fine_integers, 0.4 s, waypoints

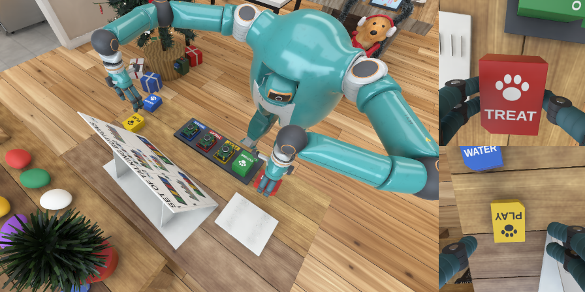R 555 -370 133, 0 1 -100, -14 99 1, 71, tips 0 -45 145, 12 44 146, -12 44 146. L 410 207 79, 1 -1 -100, -98 -21 0, 52, tips 0 34 145, 12 -35 147, -12 -35 147. Base. Camera 757 289 711, -43 -39 -82, -70 71 4
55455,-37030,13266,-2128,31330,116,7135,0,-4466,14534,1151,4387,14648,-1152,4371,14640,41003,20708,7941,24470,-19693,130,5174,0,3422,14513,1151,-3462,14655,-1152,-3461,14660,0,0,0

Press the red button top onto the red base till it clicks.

55499,-37050,13264,-2128,31331,127,7175,0,-4498,14534,1152,4425,14649,-1151,4409,14641,41184,8890,10306,29053,-11585,25,3678,0,648,13624,1152,-1183,14070,-1151,-1182,14076,12,-15,-1
